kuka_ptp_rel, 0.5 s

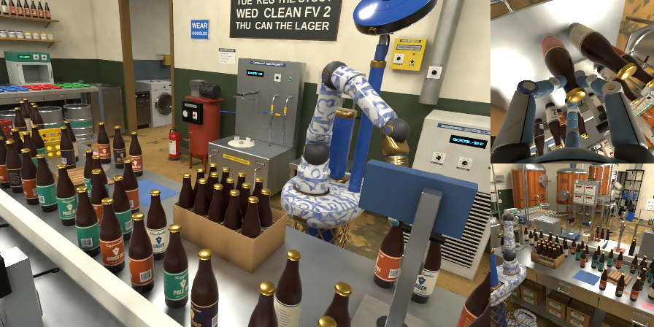R joints -28 13 28 109 -17 37 21, 373 396 211, 30 30 -91, 64 65 42, 23, tips 0 -19 146, 14 8 146, -20 12 146. Torso joints 585. Base. Camera 1250 480 632, -77 -54 -34, -59 80 5

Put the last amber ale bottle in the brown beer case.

PTP_REL {A1 -0.24, A2 2.04, A3 0.64, A4 -6.38, A5 1.49, A6 9.39, A7 -2.06}
GRIP(6.9)
SET_thumb({thumb_x 0.0, thumb_y 7.7, thumb_z -4.7})
SET_index({index_x -8.8, index_y -4.8, index_z -7.8})
SET_middle({middle_x 9.5, middle_y -5.2, middle_z -8.3})
